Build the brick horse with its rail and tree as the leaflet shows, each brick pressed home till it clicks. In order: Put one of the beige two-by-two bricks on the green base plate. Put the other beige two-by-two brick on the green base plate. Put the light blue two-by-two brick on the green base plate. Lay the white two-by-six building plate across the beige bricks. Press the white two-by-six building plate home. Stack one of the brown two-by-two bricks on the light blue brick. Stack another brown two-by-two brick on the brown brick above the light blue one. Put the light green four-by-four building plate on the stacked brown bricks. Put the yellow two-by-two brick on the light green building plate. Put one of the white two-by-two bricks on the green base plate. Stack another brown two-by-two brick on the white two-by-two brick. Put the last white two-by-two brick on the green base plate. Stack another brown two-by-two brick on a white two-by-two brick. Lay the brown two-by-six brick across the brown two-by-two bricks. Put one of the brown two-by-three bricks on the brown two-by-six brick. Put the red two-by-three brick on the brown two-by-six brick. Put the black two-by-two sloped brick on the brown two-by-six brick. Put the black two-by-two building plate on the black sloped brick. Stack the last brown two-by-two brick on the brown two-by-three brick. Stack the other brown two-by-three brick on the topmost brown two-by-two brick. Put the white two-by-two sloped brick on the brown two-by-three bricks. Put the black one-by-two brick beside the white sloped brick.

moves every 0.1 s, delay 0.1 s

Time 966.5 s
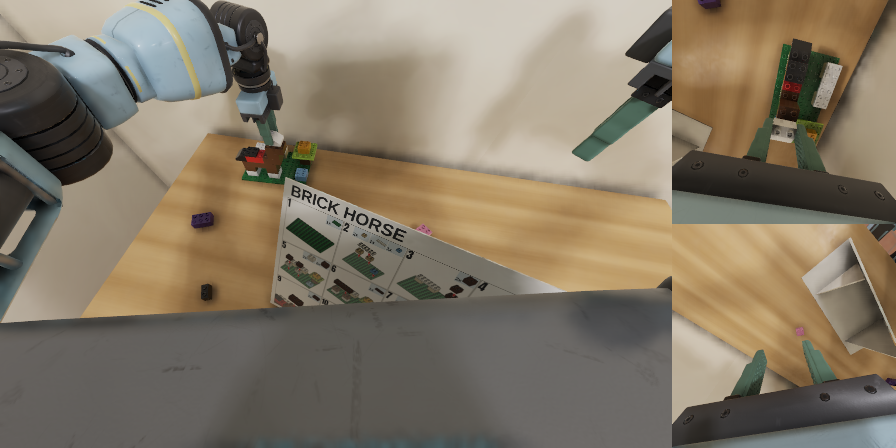C560 R578554312500600500423500436050e635520264 L455604369501600500512500599030e423540300 E497560

L501505503
L500503502
L500503500
L500504500
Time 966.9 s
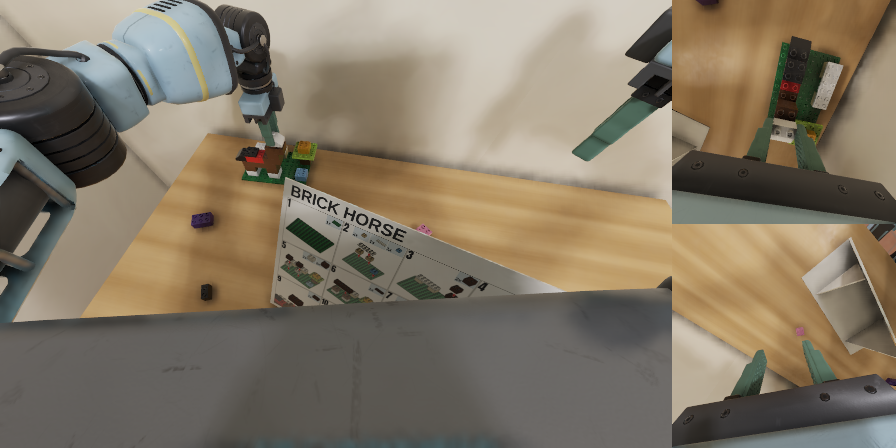C560 R578554312500600500423500436050e635520264 L456606371501600499511501599030e426541301 E497560

L499507500
L499508500
L499509500
L499507500500500501500
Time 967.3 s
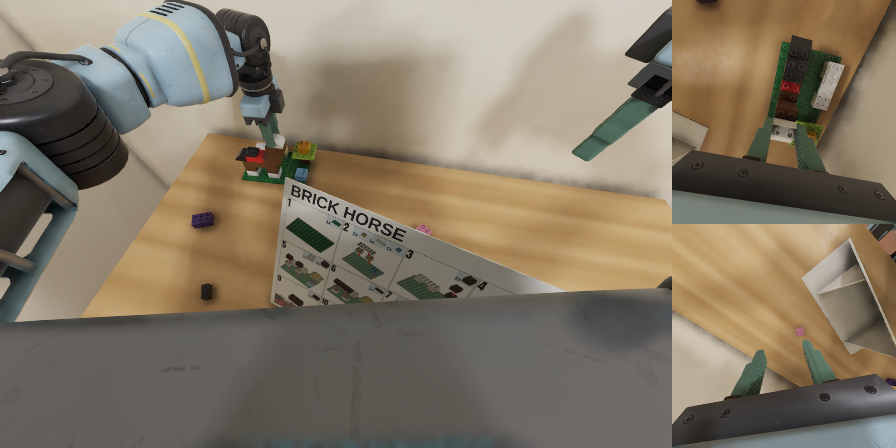C560 R578554312500600500423500436050e635520265 L455607371501600499511501599030e425542301 E497560

L499503500
L500501500
hold
hold
